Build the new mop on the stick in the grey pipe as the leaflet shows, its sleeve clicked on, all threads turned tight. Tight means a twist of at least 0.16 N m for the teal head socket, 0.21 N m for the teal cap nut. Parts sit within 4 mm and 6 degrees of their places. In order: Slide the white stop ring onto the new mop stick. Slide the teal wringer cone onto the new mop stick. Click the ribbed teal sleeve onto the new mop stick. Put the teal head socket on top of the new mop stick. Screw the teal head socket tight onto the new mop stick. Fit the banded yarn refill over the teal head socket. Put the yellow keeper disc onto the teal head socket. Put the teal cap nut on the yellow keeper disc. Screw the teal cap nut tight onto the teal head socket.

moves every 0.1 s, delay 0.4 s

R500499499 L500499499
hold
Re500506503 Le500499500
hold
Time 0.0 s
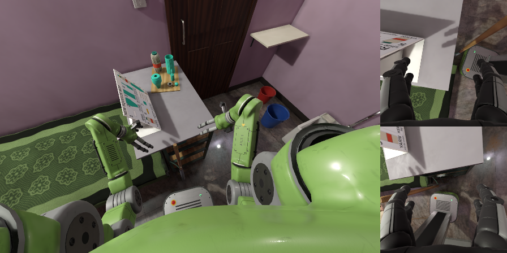C559 R530649335467592519592527529126t518426647i518574647m482574647r482426647e545628256 L434666330535591522552501415126t518574647i518426647m482426647r482574647e441637250

Re500507504 Le500499500
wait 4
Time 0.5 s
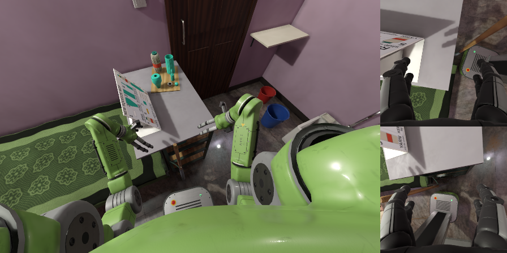C559 R530648335467592519592527529126t518426647i518574647m482574647r482426647e545629256 L434666330535591522553501415126t518574647i518426647m482426647r482574647e441637250

hold
B500497503
B499493508
B498488513
B497484518
R503500499 L503499499 B497479523
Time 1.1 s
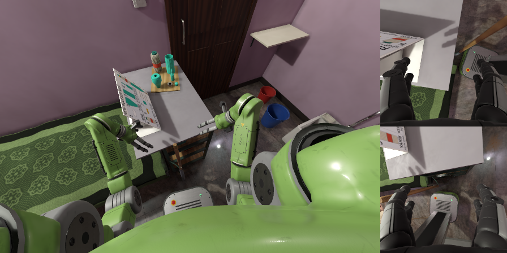C559 R530648335467592519592527529126t518426647i518574647m482574647r482426647e545629257 L434666330535591522552501415126t518574647i518426647m482426647r482574647e441636250

B497474528
B496470532
B496466537
B495462541
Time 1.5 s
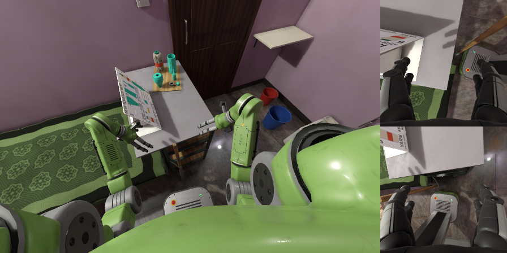C559 R531648335467592519592527529126t518426647i518574647m482574647r482426647e546629257 L435666329535591522552500415126t518574647i518426647m482426647r482574647e442636250

B495458545
B495455550
B495451554
B495447558
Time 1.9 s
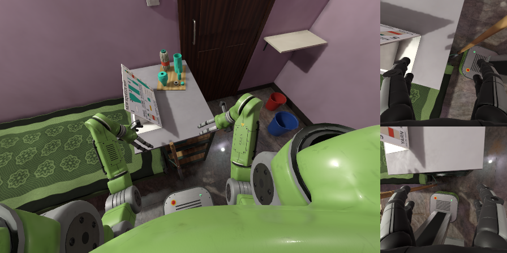C559 R530648335467592519592527529126t518426647i518574647m482574647r482426647e545629257 L435666330535591522552500415126t518574647i518426647m482426647r482574647e442636250

B494444561
B494441564
B494439566
B494436569
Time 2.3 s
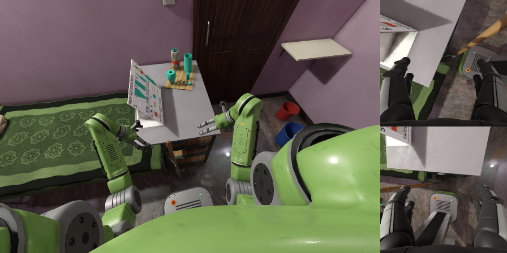C559 R530648335467592519592527529126t518426647i518574647m482574647r482426647e545629258 L435666330535591522553501415126t518574647i518426647m482426647r482574647e442636250

B494434572
B494432575
B494430576
B494429578
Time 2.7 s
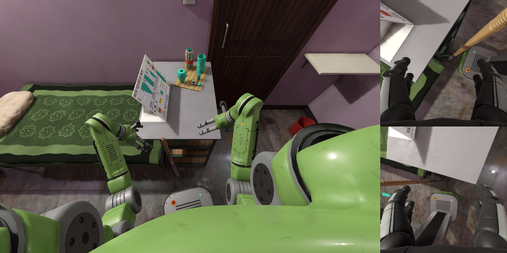C559 R530648335467592519592527529126t518426647i518574647m482574647r482426647e545629258 L434666330535591522552501415126t518574647i518426647m482426647r482574647e442636250

B494427579
B494427580
B493426580
B493426580
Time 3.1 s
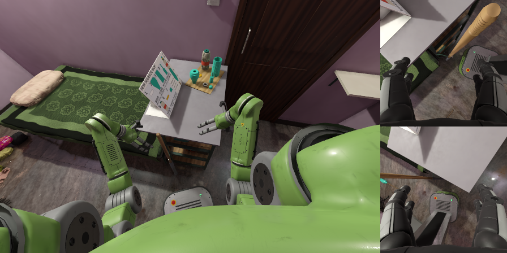C559 R530648336467592519592527529126t518426647i518574647m482574647r482426647e545630258 L434666330535591522553501415126t518574647i518426647m482426647r482574647e442636250

B494426581
B494426581
B494427580
B494428578
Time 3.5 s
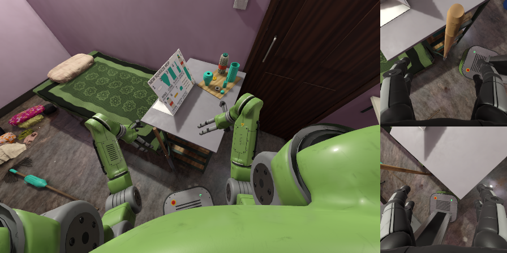C559 R530648335467592519592527529126t518426647i518574647m482574647r482426647e545629258 L434666330535591522553501415126t518574647i518426647m482426647r482574647e441636250

B494429577
B494431575
B494432574
B494434572
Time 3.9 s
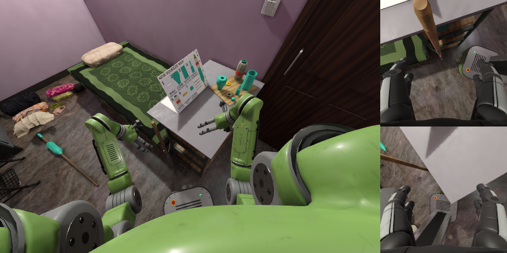C559 R530648335467592519592527529126t518426647i518574647m482574647r482426647e545630258 L434666330535591522553501415126t518574647i518426647m482426647r482574647e441636250

B494436570
B494440566
B494442563
B494445560
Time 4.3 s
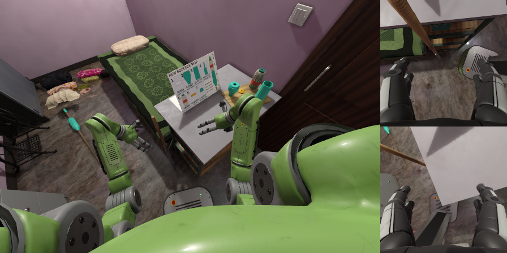C559 R530648335467592519592527529126t518426647i518574647m482574647r482426647e545629258 L434666330535591522553501415126t518574647i518426647m482426647r482574647e441636250

B494448557
B495452553
B495455548
B495459544
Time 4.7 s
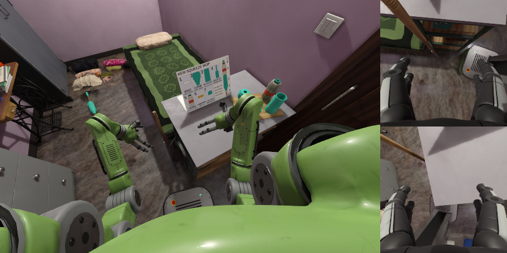C559 R530648335467592519592527529126t518426647i518574647m482574647r482426647e544629257 L434666330535591522553501415126t518574647i518426647m482426647r482574647e441636250

B495463540
B496468536
B497472531
B497476527
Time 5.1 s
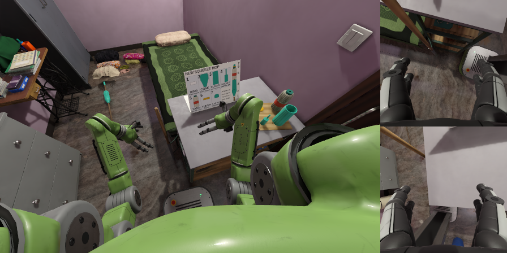C559 R530648335467592519592527529126t518426647i518574647m482574647r482426647e544629257 L434666330535591522553501415126t518574647i518426647m482426647r482574647e441636250

B497480522
B498485517
B499490511
B499494506
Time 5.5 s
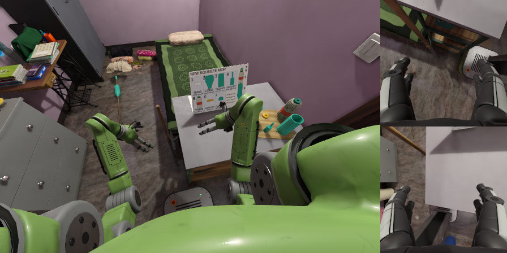C559 R530648335467592519592527529126t518426647i518574647m482574647r482426647e544629257 L434666330535591522553501415126t518574647i518426647m482426647r482574647e441636250

hold
hold
hold
hold
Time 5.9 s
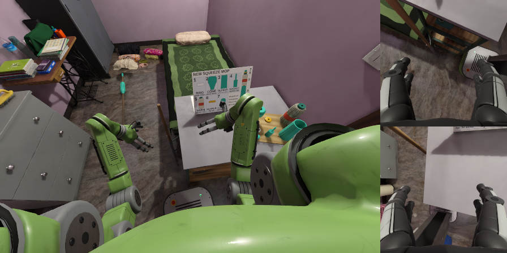C559 R530648335467592519592527529126t518426647i518574647m482574647r482426647e544629257 L434666330535591522553501415126t518574647i518426647m482426647r482574647e440636250

hold
hold
R501501499 L501501499
R500505499e500506500 L500505499e500505500
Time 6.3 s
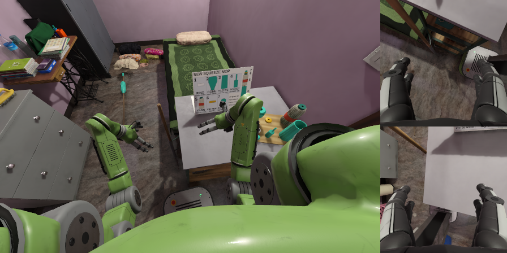C559 R530648335467592519592527529126t518426647i518574647m482574647r482426647e545629257 L434666330535591522553501415126t518574647i518426647m482426647r482574647e441636250

R500511499e500512501 L500511499e500512501
R500518499e500519500 L500518499e500519501
R500524499e500523500 L500524499e500523500
R500528499e500526499 L500527499e500525499
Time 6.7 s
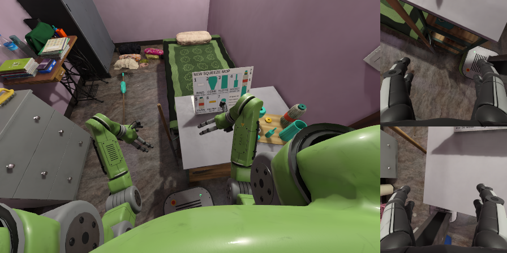C559 R530648335467592519592527529126t518426647i518574647m482574647r482426647e545630257 L434666330535591522553501415126t518574647i518426647m482426647r482574647e441636250

R500526499e500526500 L500526499e500525500
R500525499e500525500 L500525499e500524500
R500523499e500523500 L500523499e500523500
R500522499e500522500 L500522499e500523500
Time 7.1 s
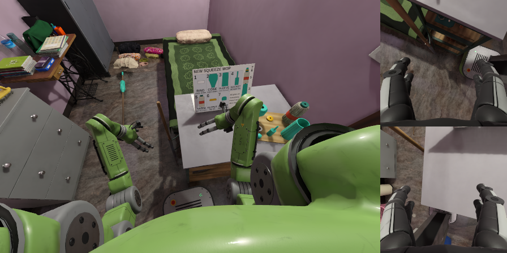C559 R530649335467592519592527529126t518426647i518574647m482574647r482426647e545631257 L434666330535591522552501415126t518574647i518426647m482426647r482574647e441638250

R500522499e500523501 L501522499e500523500
R501522499e500523501 L501522499e500523501
R501523499e500524500 L501523499e500523500
R500522499e500523500 L500522500e500523501
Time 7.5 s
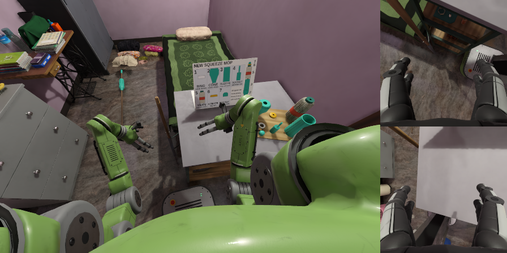C559 R530650335467592519592527529126t518426647i518574647m482574647r482426647e545630257 L434668329535591522552501415126t518574647i518426647m482426647r482574647e441637249

R500521499e500523501 L500522499e500523501
R500520499e500522501 L500520499e499523501
R500517499e500519502 L500517499e499521501
R500511499e500513501 L500510500e499515502
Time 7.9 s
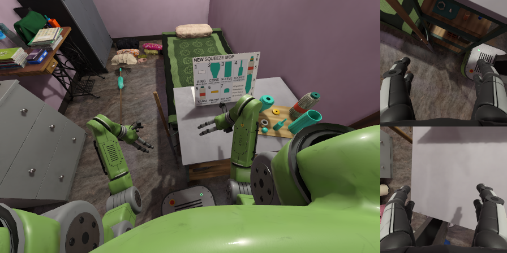C559 R530650335467592519592527529126t518426647i518574647m482574647r482426647e545630257 L434668330535591522552501415126t518574647i518426647m482426647r482574647e442637249

hold
L500500499
hold
hold
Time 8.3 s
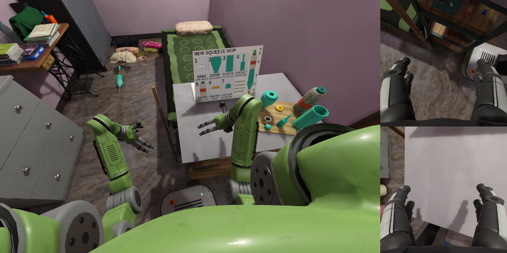C559 R530649335467592519592527529126t518426647i518574647m482574647r482426647e545630257 L434667330535591522553500415126t518574647i518426647m482426647r482574647e441637250

hold
R508500502497510501500t500504500i500496500m500496500r500504500
R518500504494522501500t500509500i500491500m500491500r500509500e500493500 Le500501500
R528500506491535502500t500512500i500489500m500489500r500511500
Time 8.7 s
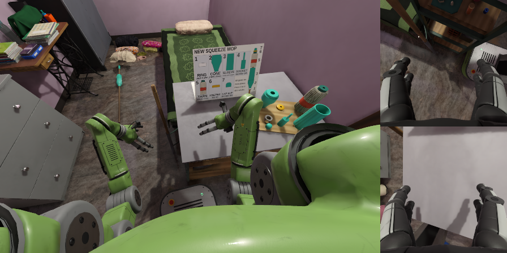C559 R530648335467592519592527529126t518426647i518574647m482574647r482426647e545630257 L434666330535591522552501415126t518574647i518426647m482426647r482574647e441637250

R534499508489543503500t500510500i500489500m500489500r500511500
R538500509489548504500t500507500i500489500m500489500r500511500
R539499510490549504500t500505500i500489500m500489500r500511500
R538499509491549504500t500505500i500489500m500489500r500511500
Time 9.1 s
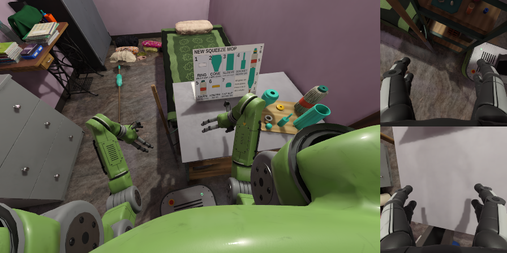C559 R535649336470593520595529509118t518433647i518567647m482567647r482433647e545629257 L434667330535591522553500415126t518574647i518426647m482426647r482574647e441637250

R538499509492550504500t500506500i500489500m500489500r500511500
R538500509494550505500t500507500i500489500m500489500r500511500
R538499509495550505500t500508500i500489500m500489500r500511500
R538499509497550506500t500509500i500489500m500489500r500511500
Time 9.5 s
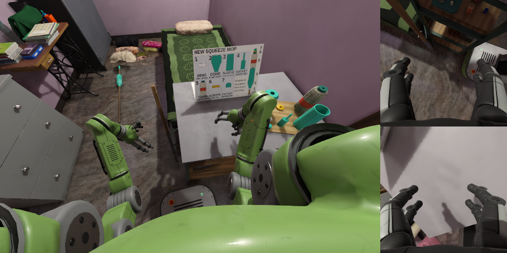C559 R550649340479595523577531444095t518443647i518554647m482554647r482446647e546629261 L434667330535591522553500415126t518574647i518426647m482426647r482574647e441638250

R539499509498551506500t500509500i500495500m500495500r500505500
R539499509499550506500t500509500i500495500m500495500r500505500
R538499510500550507500t500509500
R538499509502550507500t500503500i500492499m500492499r500508499
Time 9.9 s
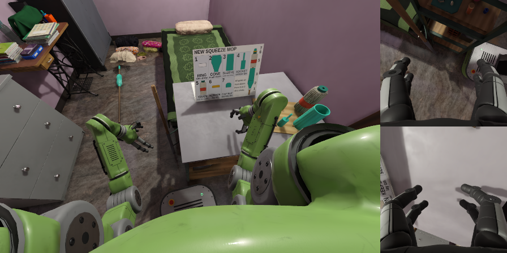C559 R566649345489596526518528406073t518451647i518541647m482541647r482459647e549631267 L434667330535591522553501415126t518574647i518426647m482426647r482574647e441638250

R538499509503550508500t500516497i500474493m500474493r500526493
R538499509505550508500t500502499i500498499m500498499r500502499
R538499509506550509500t500501500i500507501m500507501r500493501
R538499509507550509500t500495501
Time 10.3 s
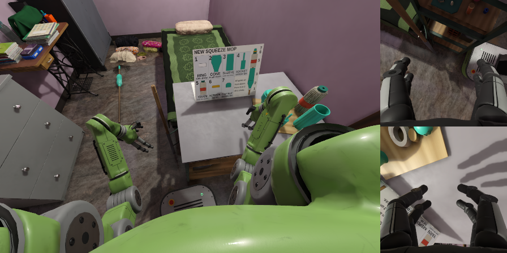C559 R583649349499595530449525418056t518463647i518535647m482535647r482465647e554635274 L434667330535591522553501415126t518574647i518426647m482426647r482574647e441638250

R537499509508549510500
R536499509510547509500
R535499508510545509500
R527499506509536507500
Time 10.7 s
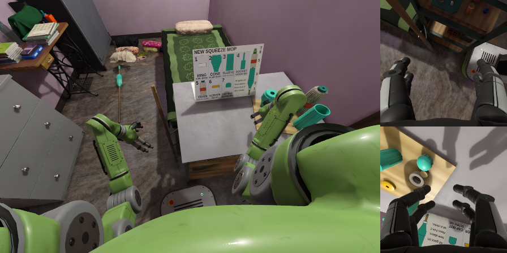C559 R599649353510594533406519473047t518467646i518530646m482530646r482470646e560638281 L434667329535591522553501415126t518574647i518426647m482426647r482574647e441638250

R519499504507526505500
R509499502504514503500
R503499500502505501500
hold
